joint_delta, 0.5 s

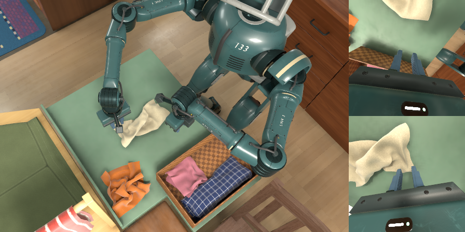R joints 94 15 -103 66 -82 81 -35, 558 -73 27, 0 0 -100, 100 -8 0, 25. L joints 96 35 -87 112 98 -94 -2, 395 102 110, -1 -1 -100, -98 -18 1, 26. Torso joints 248. Base. Camera 734 437 1212, -28 -31 -91, -79 61 4

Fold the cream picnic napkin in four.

R477496493492487480476500 L499499499497500500498500
